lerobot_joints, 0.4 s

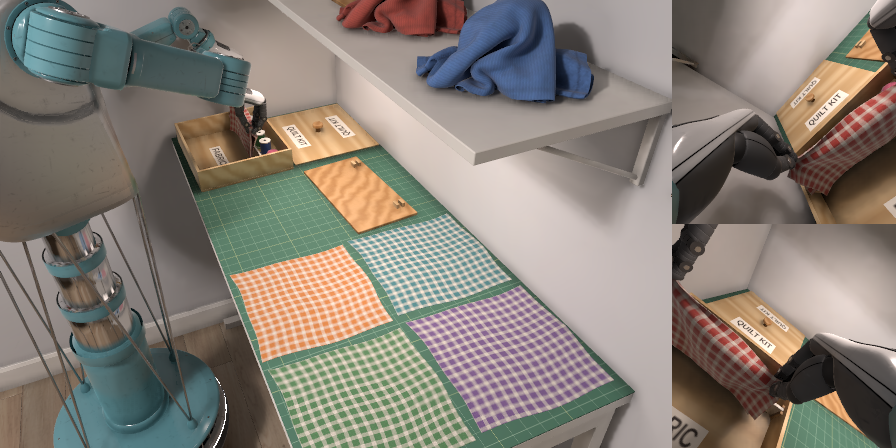R joints 66 2 -93 71 27 -77 103, 525 20 920, 3 10 -99, 93 -36 0, 0, tips 15 37 125, 20 51 126, 5 48 126. L joints 41 16 -25 76 23 -68 -3, 603 198 960, 4 10 -99, -94 35 0, 0, tips 14 -43 123, 22 -47 125, 6 -45 124. Torso joints 422. Base. Camera -248 -1106 1587, 55 59 -59, 71 -71 -4
{"right_j1.pos": 66.2, "right_j2.pos": 2.3, "right_j3.pos": -93.3, "right_j4.pos": 70.9, "right_j5.pos": 27.4, "right_j6.pos": -77.3, "right_j7.pos": 103.5, "right_grip.pos": 0, "right_thumb_x.pos": 15.5, "right_thumb_y.pos": 37.0, "right_thumb_z.pos": 125.4, "right_index_x.pos": 20.4, "right_index_y.pos": 51.5, "right_index_z.pos": 125.9, "right_middle_x.pos": 4.8, "right_middle_y.pos": 47.7, "right_middle_z.pos": 126.1, "left_j1.pos": 40.9, "left_j2.pos": 15.5, "left_j3.pos": -24.6, "left_j4.pos": 75.8, "left_j5.pos": 23.2, "left_j6.pos": -68.4, "left_j7.pos": -2.6, "left_grip.pos": 0, "left_thumb_x.pos": 14.5, "left_thumb_y.pos": -43.0, "left_thumb_z.pos": 123.2, "left_index_x.pos": 21.5, "left_index_y.pos": -47.4, "left_index_z.pos": 124.7, "left_middle_x.pos": 5.6, "left_middle_y.pos": -44.9, "left_middle_z.pos": 124.0, "t1.pos": 421.5, "forward.pos": 0.0, "left.pos": 0.0, "turn_left.pos": 0.0}

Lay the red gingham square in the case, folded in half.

{"right_j1.pos": 64.8, "right_j2.pos": 2.3, "right_j3.pos": -94.1, "right_j4.pos": 71.5, "right_j5.pos": 25.8, "right_j6.pos": -77.3, "right_j7.pos": 104.7, "right_grip.pos": 0, "right_thumb_x.pos": 16.4, "right_thumb_y.pos": 54.8, "right_thumb_z.pos": 119.8, "right_index_x.pos": 19.6, "right_index_y.pos": 39.6, "right_index_z.pos": 122.1, "right_middle_x.pos": 5.0, "right_middle_y.pos": 41.5, "right_middle_z.pos": 123.0, "left_j1.pos": 38.1, "left_j2.pos": 16.5, "left_j3.pos": -24.5, "left_j4.pos": 78.0, "left_j5.pos": 23.4, "left_j6.pos": -67.5, "left_j7.pos": -2.7, "left_grip.pos": 0, "left_thumb_x.pos": 19.9, "left_thumb_y.pos": -72.5, "left_thumb_z.pos": 107.0, "left_index_x.pos": 18.1, "left_index_y.pos": -26.4, "left_index_z.pos": 113.3, "left_middle_x.pos": 4.8, "left_middle_y.pos": -36.3, "left_middle_z.pos": 118.6, "t1.pos": 421.5, "forward.pos": 0.0, "left.pos": 0.0, "turn_left.pos": 0.0}
